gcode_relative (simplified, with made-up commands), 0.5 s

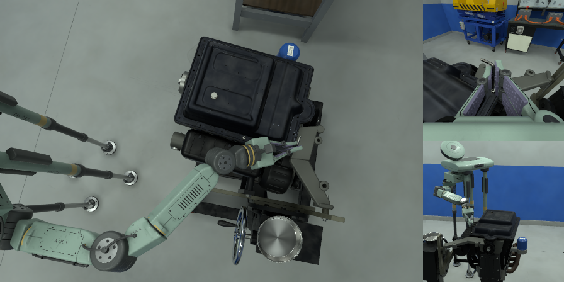R 510 831 1023, 35 88 -32, 93 -37 0, 4. Camera 476 552 1885, -14 9 -99, 56 83 0

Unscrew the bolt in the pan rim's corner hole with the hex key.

G91 G1 X-1.8 Y1.7 Z-0.1 A0.1 B0.2 C-25.0 S0.0
